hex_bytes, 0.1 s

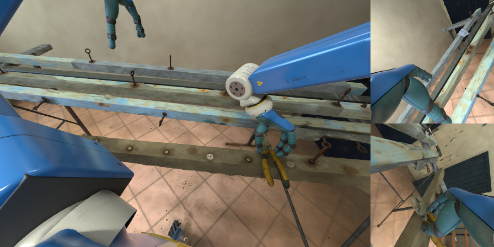R 253 363 237, -1 91 -42, 98 -7 -17, 30, tips 14 21 124, 21 64 125, 5 68 126. L -167 130 467, 0 100 0, -48 0 -88, 96, tips 15 12 123, 21 -106 124, 4 -106 125. Camera 1509, 0 72 69, 100 0 0

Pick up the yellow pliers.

800800800800800800D4780D74D82680086681980082680D800800800800800800000800800800800800800800800800
